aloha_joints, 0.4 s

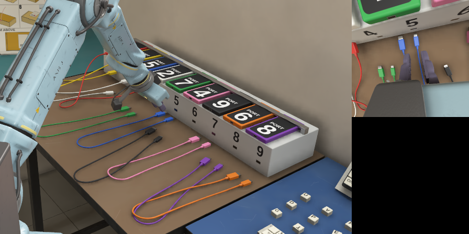R joints 24 45 6 92 -66 27 75, 656 -275 59, 35 -43 -83, -78 -63 -1, 21. Torso joints 458. Base. Camera -579 -297 679, 88 -3 -47, 0 -100 6
[0.413, 0.785, 0.098, 1.610, -1.146, 0.471, 1.303, 0.29, 0.458, 0.000, 0.000, 0.000]

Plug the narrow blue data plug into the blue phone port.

[0.406, 0.772, 0.070, 1.640, -1.164, 0.436, 1.342, 0.29, 0.458, 0.000, 0.000, 0.000]
